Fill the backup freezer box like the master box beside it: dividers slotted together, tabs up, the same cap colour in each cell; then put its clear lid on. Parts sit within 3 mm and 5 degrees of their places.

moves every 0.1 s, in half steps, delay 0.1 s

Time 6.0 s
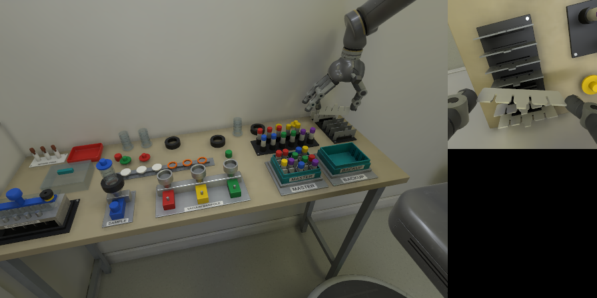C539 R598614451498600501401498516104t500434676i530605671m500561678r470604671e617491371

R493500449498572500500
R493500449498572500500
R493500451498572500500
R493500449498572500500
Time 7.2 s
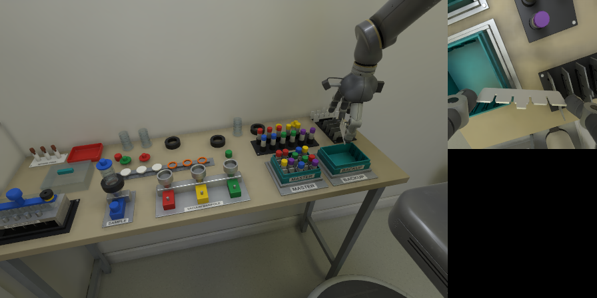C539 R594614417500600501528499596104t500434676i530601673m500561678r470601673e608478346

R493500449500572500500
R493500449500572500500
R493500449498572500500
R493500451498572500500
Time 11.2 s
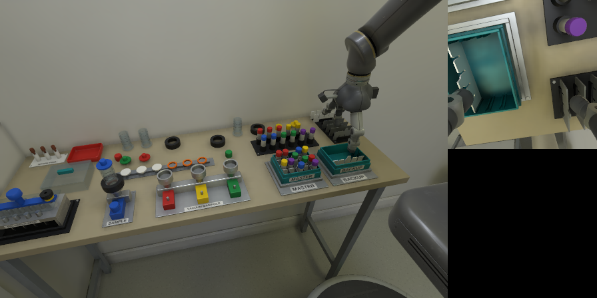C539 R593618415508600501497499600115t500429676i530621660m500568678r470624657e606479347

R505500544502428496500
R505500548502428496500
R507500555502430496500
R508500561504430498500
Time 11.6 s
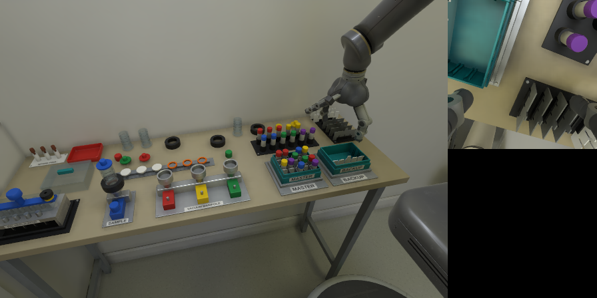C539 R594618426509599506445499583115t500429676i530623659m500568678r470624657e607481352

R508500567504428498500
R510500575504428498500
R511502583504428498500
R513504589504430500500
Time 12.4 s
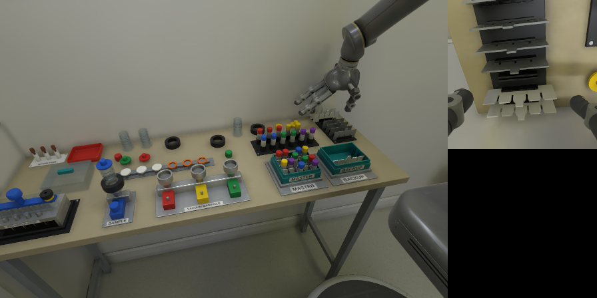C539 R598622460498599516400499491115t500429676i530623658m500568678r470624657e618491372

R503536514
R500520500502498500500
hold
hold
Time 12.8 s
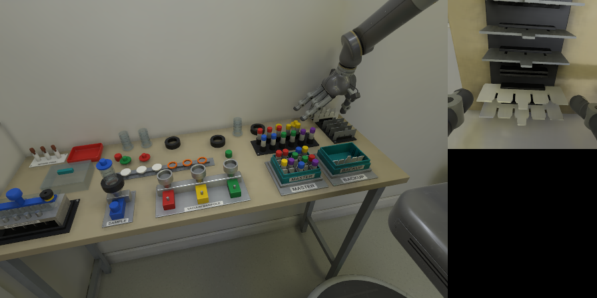C539 R598628464495599517402499480115t500429676i530623658m500568678r470624657e622497379

hold
Rt500505500i500502498m500495500
hold
Rm500494500
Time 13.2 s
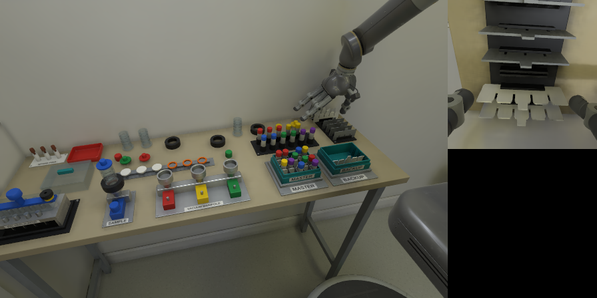C539 R598628464495598517402499480111t500431676i530623659m500566678r470624657e622497379

Rt500503500i500502498m500494500
Rm500494500
Rt500500501i500502498m500496501r500499501
Rt500503501i500499501m500492501r500494505
Rt500504501i500495504m500493501r500493506
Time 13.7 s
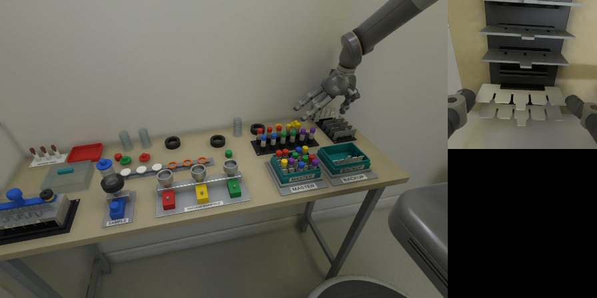C539 R598628464495598517402499480106t500432676i530621660m500561678r470624658e622497379

R500498500t500507500i500493505m500492500r500492506
R500478498500502500500i500493505r500492506
R498456494500506500500i500492505r500492506
R496442468500528500500i500492505r500492505
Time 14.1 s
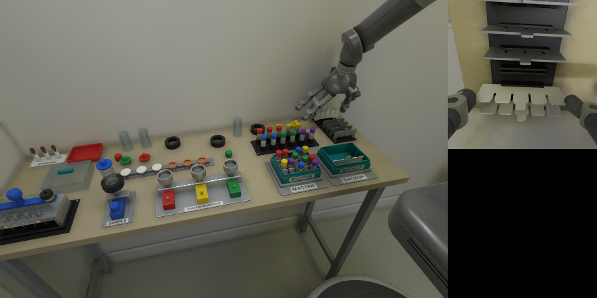C539 R598625464496598517402499482104t500434676i530613666m500561678r470614665e622496378

R492442439500554500500i500492505m500491500r500492505
R487458419500568500500i500492505r500492505
R487480413498576500500i500493504r500493504
R487494415498578500500
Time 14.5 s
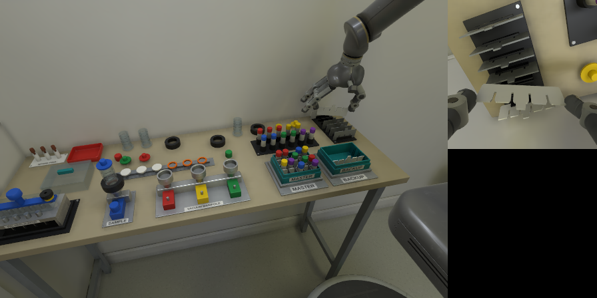C539 R596614450502598518403498523104t500434676i530604672m500561678r470604672e616486364

R487498417498578500500
R489500423498578498500
R492500433498578498500
R491500443498578500500
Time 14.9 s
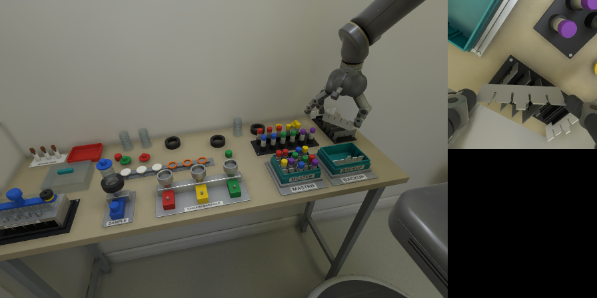C539 R594614432512598513434498575104t500434676i530600674m500561678r470601673e608481353

R491500449498578500500
R493500453498578500500
R495502458500578500500
R494500460500578500500
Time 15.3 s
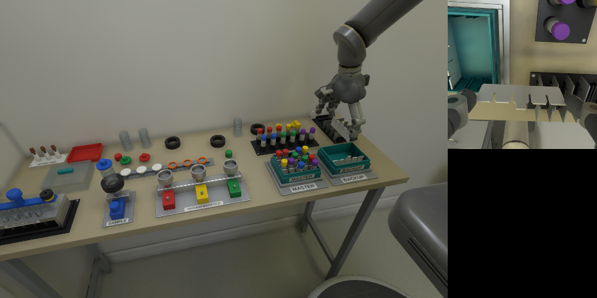C539 R592614421517599504488498599104t500434676i530600674m500561678r470601673e604480348

R494500462498578500500
R496500464498576500500
R496502464498576500500
R496502464500578500500
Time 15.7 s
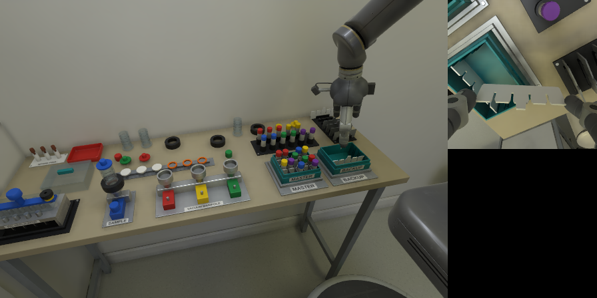C539 R591614412516599493547498588104t500434676i530600674m500561678r470601673e602480346

R494502462500578500500
R496502462500576500500e497496486
R498504464500574500500e497494486
R498506470500562500500
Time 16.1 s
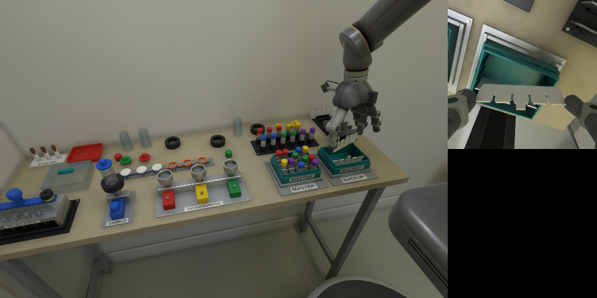C539 R590614403509599486589498546104t500434676i530600674m500561678r470601673e601479344

R497508478500546500500
R499506488498524500500
hold
hold
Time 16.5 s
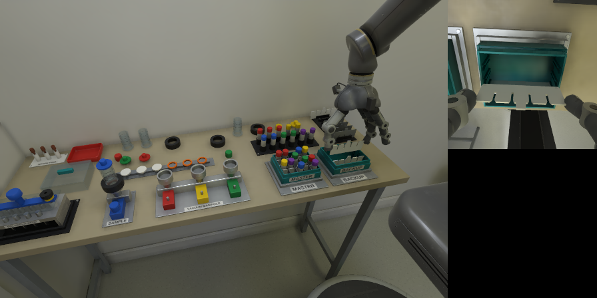C539 R589616399505598483598498519104t500434676i530600674m500561678r470601673e601478342

R500512500500498502500
R500526500
R502532502
R502530502
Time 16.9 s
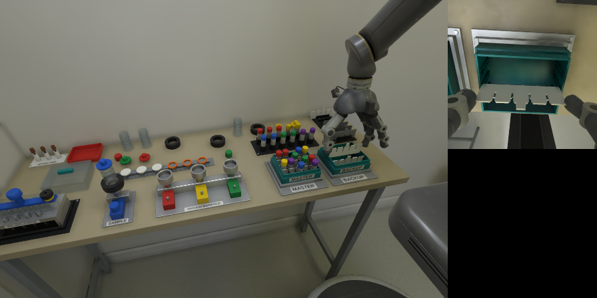C539 R589619399504598483598499520104t500434676i530600674m500561678r470601673e600479344

R500518498
hold
R500500498
hold
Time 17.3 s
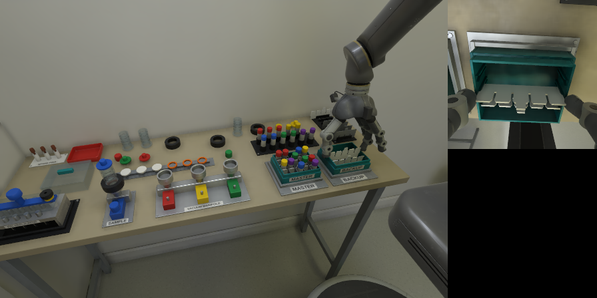C539 R589623399504598483598499520104t500434676i530600674m500561678r470601673e598480347

Rt500504500m500494500
Rt500501500m500498500
R500498500t500499500m500501500
Rt500498500m500502500
Rt500498500m500503500
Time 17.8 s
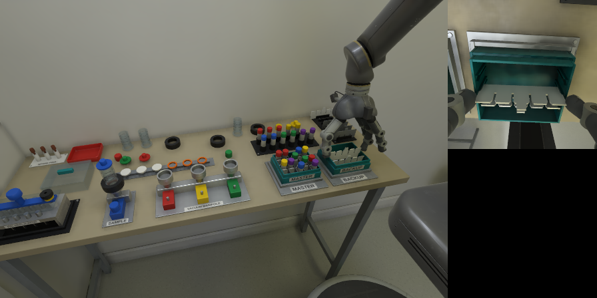C539 R589623399504598483598499520106t500433675i530600674m500562678r470601673e598480347

Rt500497500m500504500
R500496502500498500500i500512493m500505500r500512493
R502486506502486500500t500499500i500516490r500516490
R501480512502472500500i500516489r500516489
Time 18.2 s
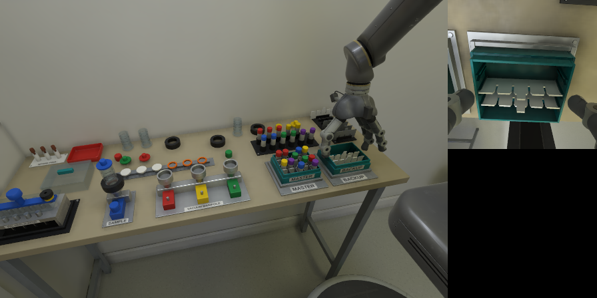C539 R589622399504598483598499520113t500430675i530603672m500566678r470604672e598480346

R501482522504450502500i500513490r500512491
R502490532504432502500i500509493r500509493
R504496536504426502500t500499500i500506495
R504498534504426504500
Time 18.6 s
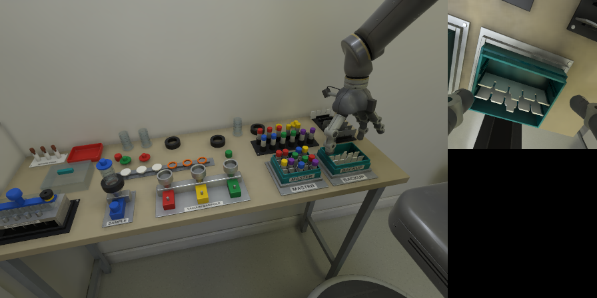C539 R590619404509599488584499554115t500430676i530622659m500568678r470622659e600479345

R504498534504426504500r500501499
R504498534504424504500
R504500534504424506500
R506500534504426506500
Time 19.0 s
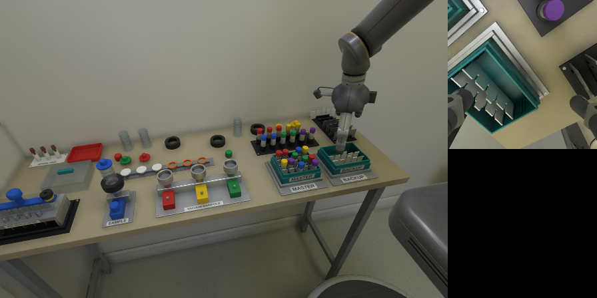C539 R591618412510599496540499592116t500429676i530624657m500568678r470624657e602480347

R506500534502426506500
R504500536500424506500
R504500538500424504500
R506498540500426502500
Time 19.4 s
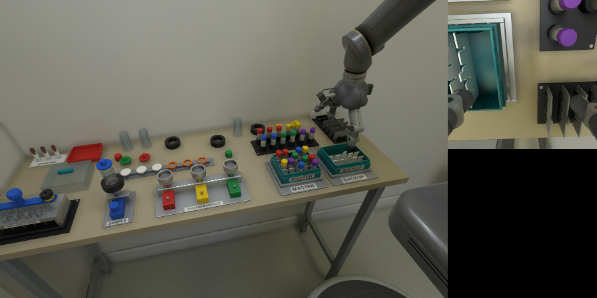C539 R592618420506600502482499598116t500429676i530624657m500568678r470625657e607480351

R505498544502426500500
R505500548504426496500
R507500555508426494500
R506500562513426491500
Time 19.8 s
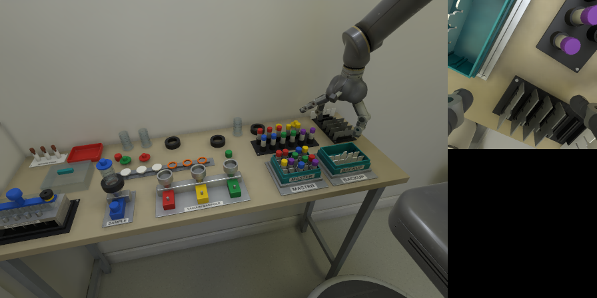C539 R593618430504600506431499572116t500429676i530624657m500568678r470625657e610482357

R510502575525432487500
R509502587537438486500
R511502589545440489500
R512508593549442493500
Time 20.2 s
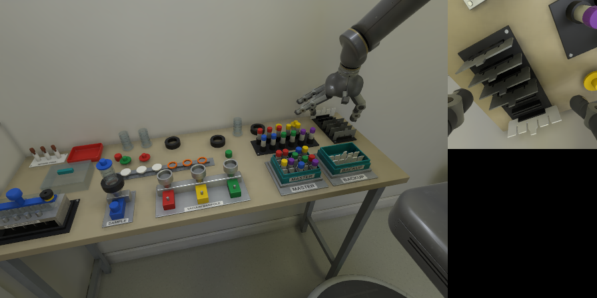C539 R595619447505597525404498527116t500429676i530624657m500568678r470625657e611484361

R515522587546448499500
R511534577542454503500
R509540547528472504500
R503538516512490503500
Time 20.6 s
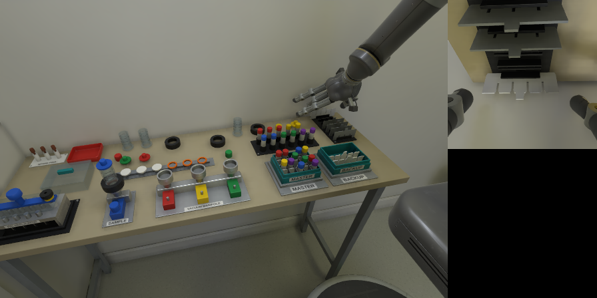C539 R597623467491583555401499485116t500429676i530624657m500568678r470625657e612488368

R500524502
hold
hold
hold
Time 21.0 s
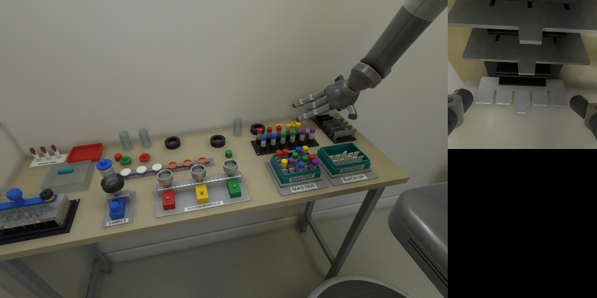C539 R597628469488580559402499481116t500429676i530624657m500568678r470625657e609492372

Rt500504500m500497500
Rt500506500m500495500
Rt500505500m500495500
Rm500495500
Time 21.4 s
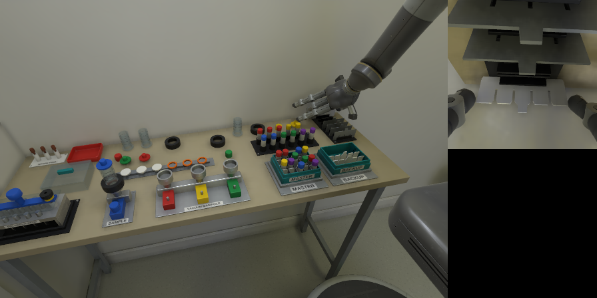C539 R597628469488580559402499481109t500433676i530624657m500565678r470625657e609492372

Rt500502500m500495500
Rt500498500m500498500
Rt500502501i500497502m500494501r500497503
Rt500504501i500493506m500493501r500493506
R500498500t500507500i500492506m500492500r500493506
